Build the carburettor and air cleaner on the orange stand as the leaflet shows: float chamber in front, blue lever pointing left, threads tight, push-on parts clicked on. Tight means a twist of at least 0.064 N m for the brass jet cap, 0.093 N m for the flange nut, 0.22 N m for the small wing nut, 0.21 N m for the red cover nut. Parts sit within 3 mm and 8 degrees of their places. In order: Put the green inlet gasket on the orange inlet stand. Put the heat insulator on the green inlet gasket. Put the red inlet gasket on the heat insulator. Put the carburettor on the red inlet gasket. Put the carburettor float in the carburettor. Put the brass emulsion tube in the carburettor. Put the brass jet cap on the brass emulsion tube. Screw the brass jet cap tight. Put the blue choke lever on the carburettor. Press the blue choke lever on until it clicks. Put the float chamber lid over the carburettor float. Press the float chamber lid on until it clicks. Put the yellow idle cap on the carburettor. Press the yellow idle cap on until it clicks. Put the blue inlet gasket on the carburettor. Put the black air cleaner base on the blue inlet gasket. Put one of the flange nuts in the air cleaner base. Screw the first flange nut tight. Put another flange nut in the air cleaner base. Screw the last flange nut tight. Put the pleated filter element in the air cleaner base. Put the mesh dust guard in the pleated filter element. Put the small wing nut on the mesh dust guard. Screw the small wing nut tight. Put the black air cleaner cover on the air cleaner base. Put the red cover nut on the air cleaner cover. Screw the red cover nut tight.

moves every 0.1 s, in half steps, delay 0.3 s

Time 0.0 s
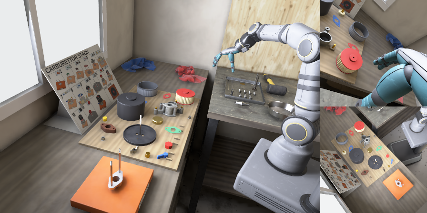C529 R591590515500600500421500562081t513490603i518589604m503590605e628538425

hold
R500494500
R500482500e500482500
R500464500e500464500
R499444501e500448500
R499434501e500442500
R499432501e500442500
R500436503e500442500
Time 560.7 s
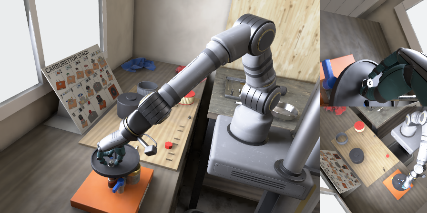C529 R480616371498599517401500489010t513524605i513555605m505536562e565528400

Ri500496500
Rt500503499i500499499
Rt501509498i501495498m500500498
Rt501510498i501495498m500500497
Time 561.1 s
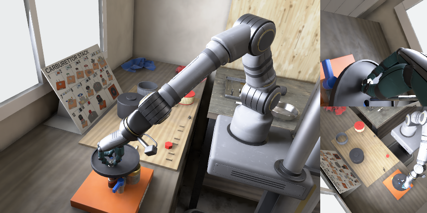C529 R480616371498599517401500489003t513528605i513551605m505536562e565528400

hold
Rm500500497
hold
Rm500500497
hold
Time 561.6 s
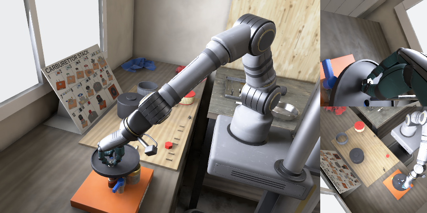C529 R480616371498599517401500489002t513529605i513550605m505537559e565528400

hold
R499498503500514500500t501510497i501492498m500500498
R499498503500526500500t501511497m500500498
R498498501500538500500m500500498
R498500501500542500500i501492497m500500498
R499500503500542500500
R499500503500540500500
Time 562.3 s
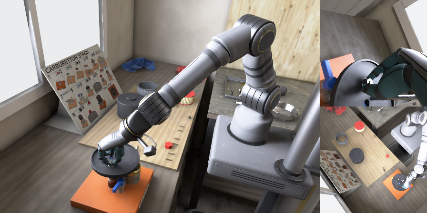C529 R480616371499599517400500494002t513529605i513550605m505537555e565528399

R499498503500530500500m500501499
hold
hold
hold
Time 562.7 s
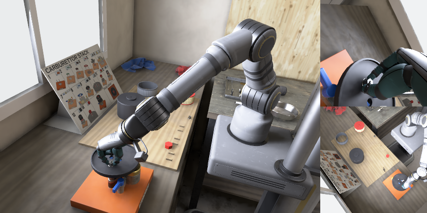C529 R480616371503599517401500516002t512529605i513550605m505537554e565531395

hold
R499500503500512500500t503511496
R499500503500522500500
R499500503500532500500
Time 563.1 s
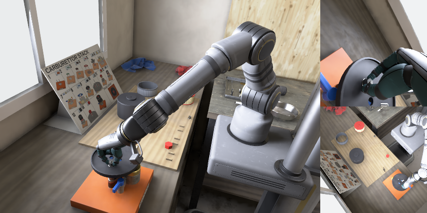C529 R480616371504599517403500524002t512529605i513550605m505538553e564532394

R499498503500534500500i501491497
R499498503500536500500
R499498503500536500500
R499500503500536500500
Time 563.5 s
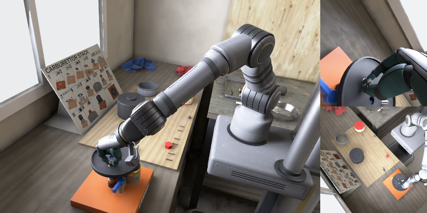C529 R480616371506598516406500535002t513529604i513550605m505538553e563533393

R499498503500536500500
R499500503500536500500
R499498503500534500500
R499500503500526500500
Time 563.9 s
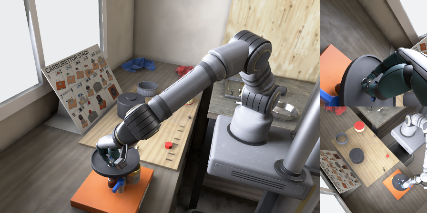C529 R480616371509598515413500550002t513529604i513550605m505538553e561537390

hold
hold
hold
hold
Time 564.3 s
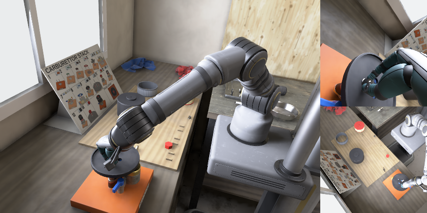C529 R480616371511598513425500566002t513529604i513550605m505538553e559541388

R499498503500512500500
R499498503500524500500
R499498503500534500500t502512497
R499498503500536500500
R499498503500538500500
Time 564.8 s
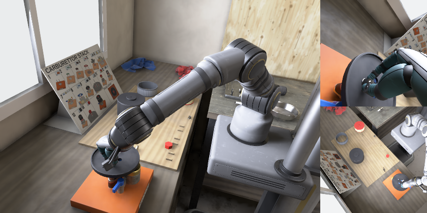C529 R480616371512598513426500567002t513529604i513550605m505538553e559542387

R499500503500538500500
R500500504500538500500
R500500504500538500500
R501498504500528500500
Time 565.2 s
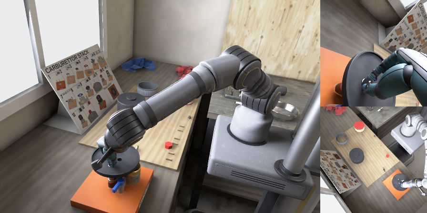C529 R480616371514598510440500580002t512529605i513550605m505538553e556546386

hold
hold
hold
hold
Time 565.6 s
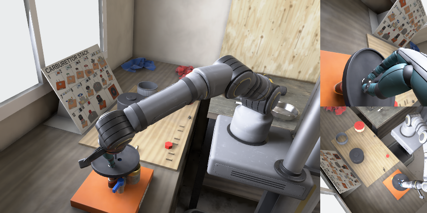C529 R480616371516598508457500590002t512530605i513550605m505538553e552553385

Rt502509497i501493498
Rt500503499i500497499
Rt500499500i500501500
Rt500499500i500501500
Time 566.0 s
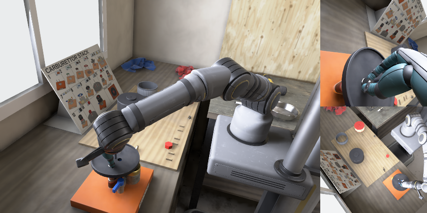C529 R480616371516598507459500591002t513529605i513550605m505538553e552553385

Rt500498500i500502500
Rt500498500i500502500
R499500503t500496500i500504500
Rt500495500i500503500m500500502
Rt500497500i499501500m500500503
Rm500499503
R501498502500498500500i500499500m500499506
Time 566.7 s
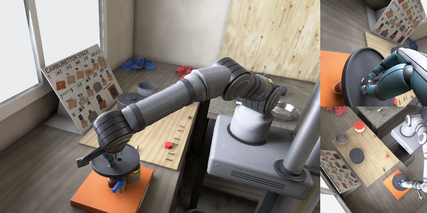C529 R480616371516598507459500591007t512526605i513554605m505538553e552553385

R501498502500484500500m500500504
R500498500498468501500m500500505
R500498500498456501500m500500503
R503498501500450500500
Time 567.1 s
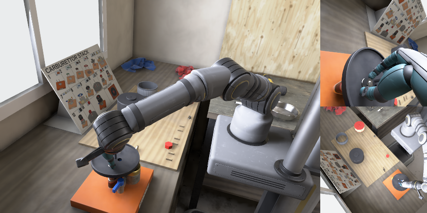C529 R480616371516598507459500591011t512523605i512556605m505537556e551553385

R503500501500448500500
R503500501500448500500m500500501
R502500499500448500500
R501498502500448500500
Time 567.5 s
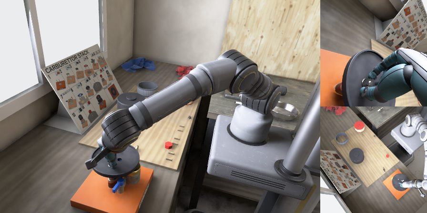C529 R480616371514599510443500582010t512523605i513555605m505536561e555547386

R503498501500446500500
R503498501500446500500
R503498501500448500500
R501498502498448501500
